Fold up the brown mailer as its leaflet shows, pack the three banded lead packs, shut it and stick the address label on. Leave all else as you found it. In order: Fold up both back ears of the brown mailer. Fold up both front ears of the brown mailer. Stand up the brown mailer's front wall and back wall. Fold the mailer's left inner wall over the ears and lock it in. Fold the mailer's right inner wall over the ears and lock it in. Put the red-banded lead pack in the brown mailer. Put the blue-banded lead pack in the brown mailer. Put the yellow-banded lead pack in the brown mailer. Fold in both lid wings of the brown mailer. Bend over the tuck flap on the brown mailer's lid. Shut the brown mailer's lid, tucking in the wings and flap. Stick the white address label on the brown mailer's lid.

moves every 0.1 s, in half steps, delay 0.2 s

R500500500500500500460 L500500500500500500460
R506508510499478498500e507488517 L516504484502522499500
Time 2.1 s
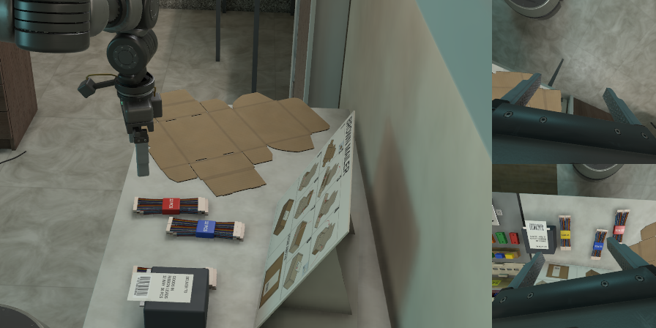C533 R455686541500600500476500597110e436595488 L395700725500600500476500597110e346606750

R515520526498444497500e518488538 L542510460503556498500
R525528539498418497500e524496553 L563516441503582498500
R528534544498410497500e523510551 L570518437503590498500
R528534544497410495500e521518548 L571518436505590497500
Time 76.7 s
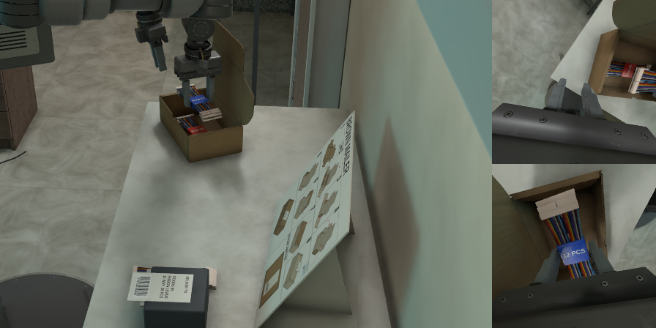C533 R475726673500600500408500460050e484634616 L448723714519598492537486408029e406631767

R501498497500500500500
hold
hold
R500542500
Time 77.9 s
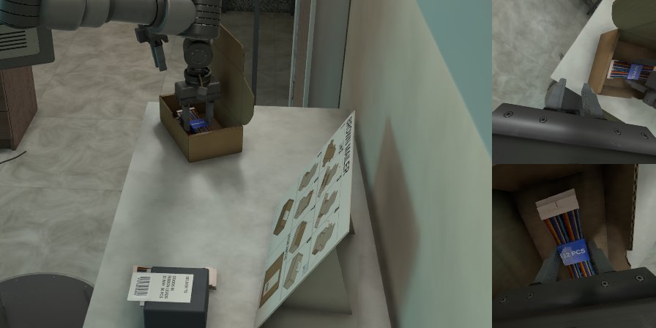C533 R475747674500600500408499461054e478647621 L448723714519598493537486408029e406631767

hold
hold
R500490500
R500446500
R500400493e530432480
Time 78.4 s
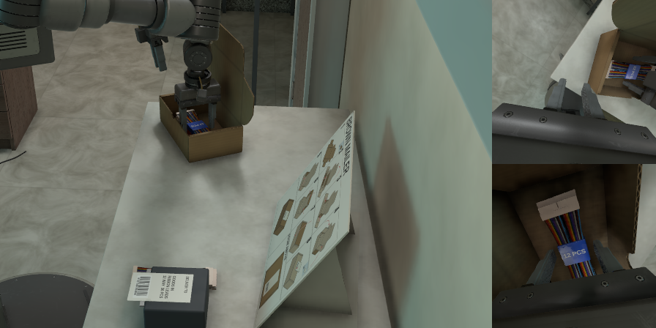C533 R475747674500600500408500461066e478648621 L448723714519598493537486408029e406631767

R509396460500492500500e545424453
R519422420500482500500e552438419
R528456385500476500500e555458395
R533478370500472500500
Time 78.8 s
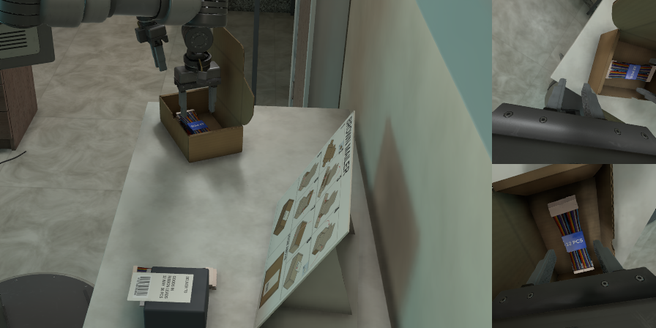C533 R476733671500600500409500459066e483638617 L448723714519598492537486408029e406631767

R533492361498470501500
R527494362498470501500
R508496362498470501500
R491496360500470500500
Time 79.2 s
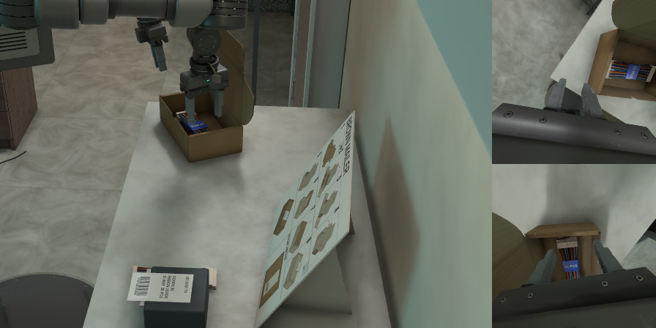C533 R482726647501600500418501443066e493631594 L449723714519598493537486408029e406631767

R481496363500470500500e500488373
R478498362498470501500e493484372
R477500363498470501500
R474500363498470501500
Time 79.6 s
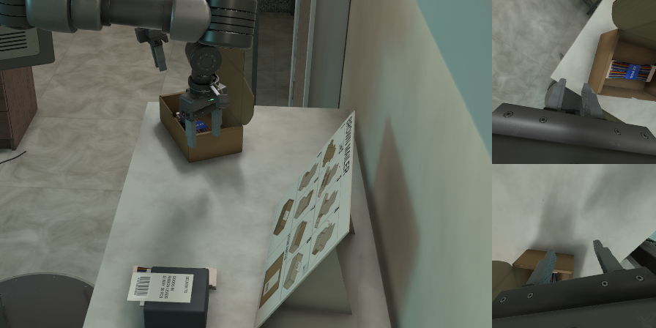C533 R481726620501600500431501428066e495629567 L448723714519598492537486408029e406631767

R474498363500468500500
R475498364500470500500
R476498362498470501500
R476498362498470501500
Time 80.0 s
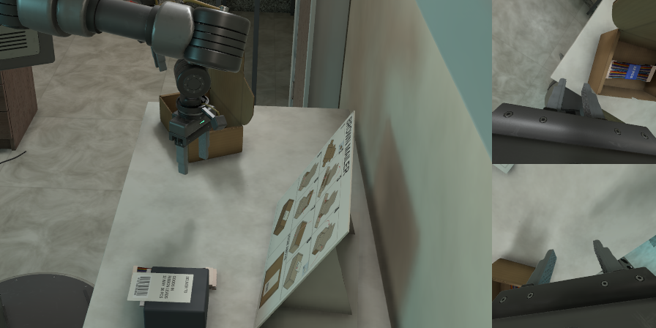C533 R476725593501600500448500415066e489628541 L449723714518598492537486408029e406631767

R475498364500470500500e398490360
R477500363500470500500e386486370
R478502362500468500500
R486508367500468500500
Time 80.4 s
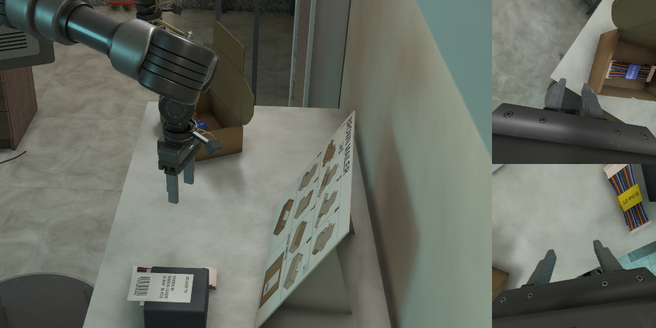C533 R471725566500600500467500406066e473627512 L449723714518598492537486408029e406631767

R503526381498468501500
R518538404498470501500
R519530445499480498500
R509512479
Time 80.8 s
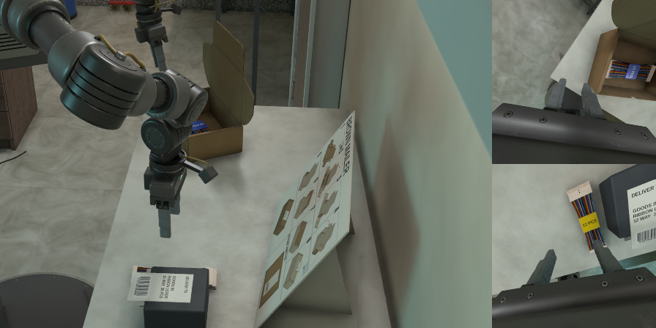C533 R468727540500600501487501401066e449625492 L448723714519598493537486408029e406631767

hold
hold
hold
hold
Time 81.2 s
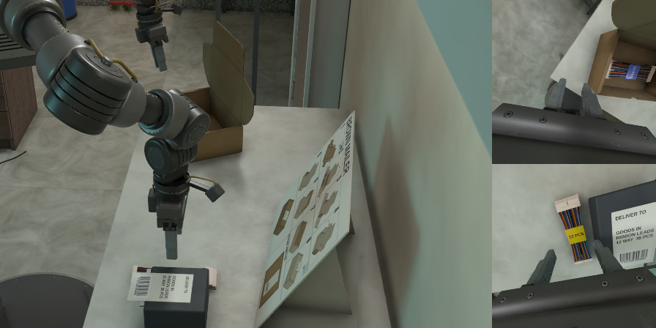C533 R471731532500600500496500400066e445625490 L449723714518598493537486408029e406631767

hold
R502500503
hold
hold
